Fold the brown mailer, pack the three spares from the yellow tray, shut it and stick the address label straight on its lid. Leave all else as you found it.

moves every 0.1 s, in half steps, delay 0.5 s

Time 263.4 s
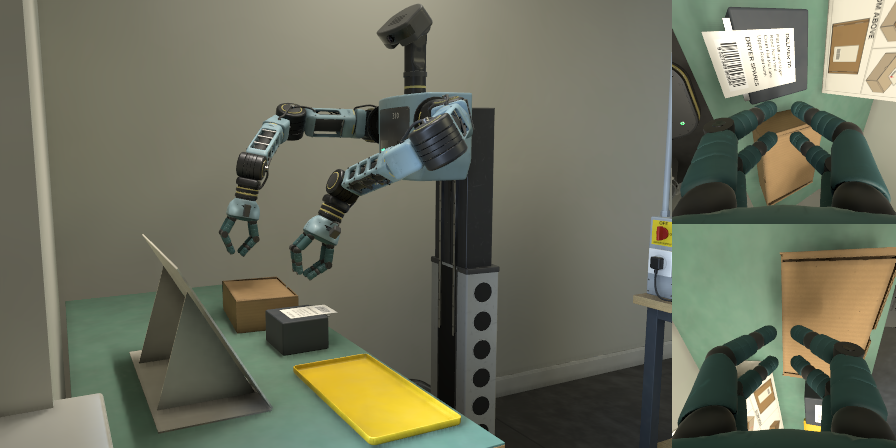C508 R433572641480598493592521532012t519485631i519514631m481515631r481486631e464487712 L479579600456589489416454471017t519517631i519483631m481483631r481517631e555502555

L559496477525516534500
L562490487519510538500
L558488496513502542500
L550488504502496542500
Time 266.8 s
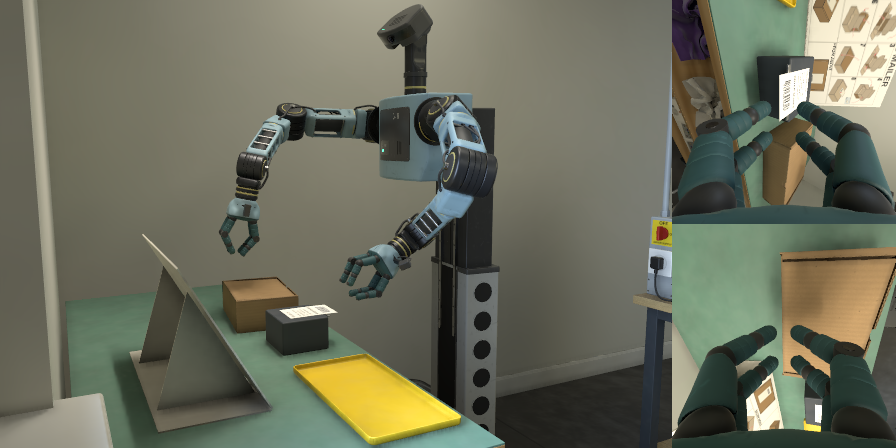C508 R433572641480598493592521532012t519485631i519514631m481515631r481486631e464487712 L506590600423553464452415477025t519520631i519479631m481479631r481521631e566520559

hold
hold
L501498503
hold
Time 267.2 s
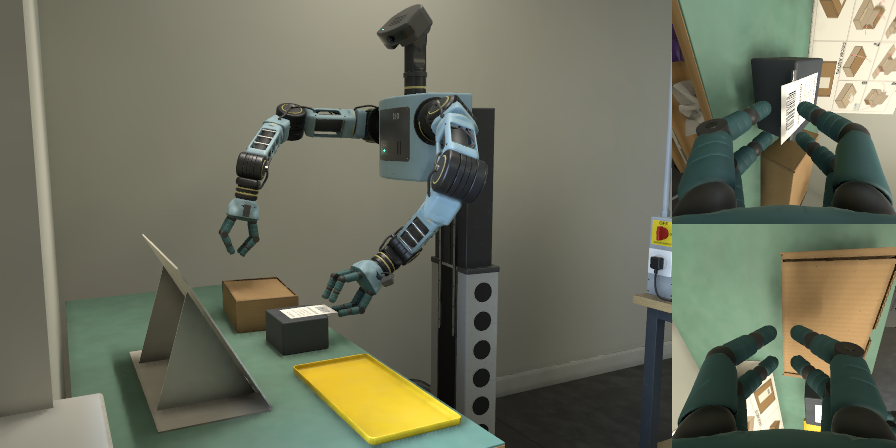C508 R433572641480598493592521532012t519485631i519514631m481515631r481486631e464487712 L495597594423553464452415477025t519520631i519479631m481479631r481521631e561521560

hold
hold
hold
L503500503
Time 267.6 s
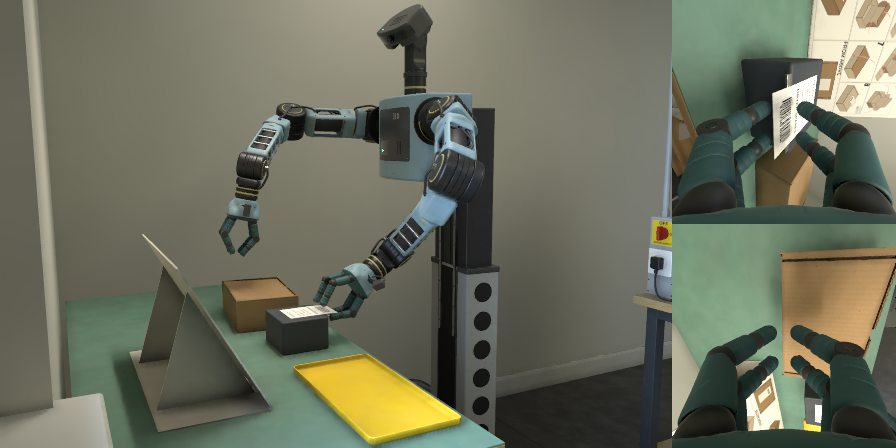C508 R433572641480598493592521532012t519485631i519514631m481515631r481486631e464487712 L493598593423553464452415477025t519520631i519479631m481479631r481521631e561521560

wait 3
Lt500496500i500505500m500505500r500494500
hold
Lt500496500i500505500m500505500
Lt500496500i500505500m500505500r500494500
Lt500496500i500505500m500505500r500494500
Lt500496500i500505500m500505500r500494500
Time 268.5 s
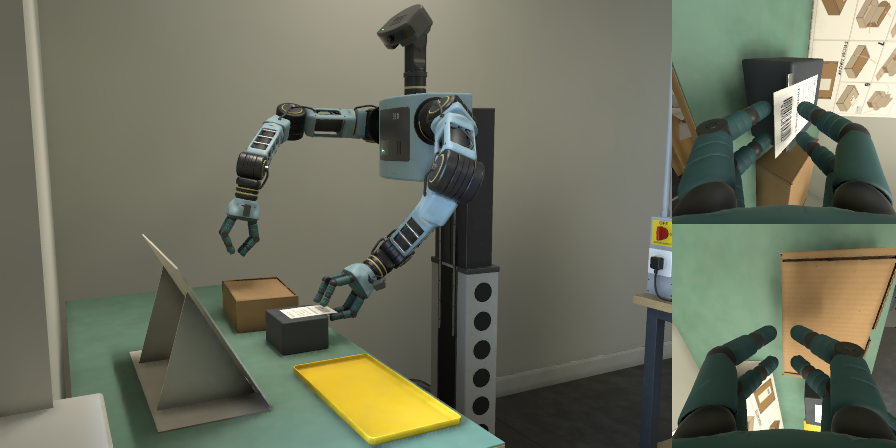C508 R433572641480598493592521532012t519485631i519514631m481515631r481486631e464487712 L493598593423553464452415477024t519520631i519480631m481480631r481520631e561521560

Lt500496500i500505500m500505500r500494500
Lt500496500i500505500m500505500r500494500
Lt500496500i500505500m500505500r500494500
Lt500496501i500505500m500505500r500498500
